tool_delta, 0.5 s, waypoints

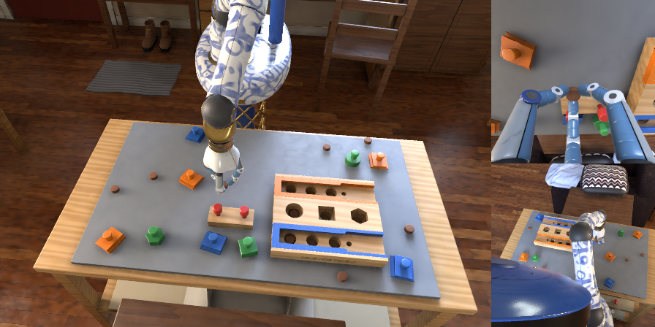R -55 755 582, 0 100 -1, 79 0 -61, 18, tips 0 -16 146, 15 9 146, -15 9 146. Base. Camera 843, 0 76 65, 100 -1 0

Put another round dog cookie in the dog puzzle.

R582592498500501498485t500508497i491494495m509493495 B500500500
